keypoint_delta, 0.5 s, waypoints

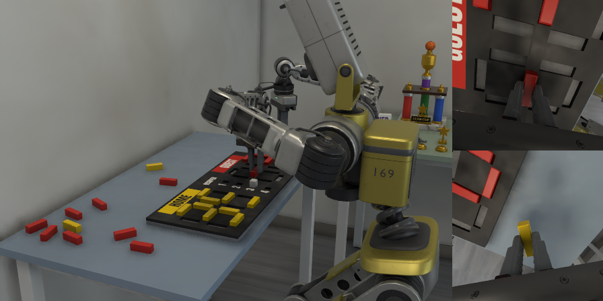R 190 488 1725, 0 100 0, -29 0 96, 15. L 88 551 1500, 1 100 0, 91 -1 -41, 15. Base. Camera 592, 0 31 95, 100 0 0

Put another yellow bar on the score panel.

R500500500495500514504500486 L500507500516499492484499507 B500500500
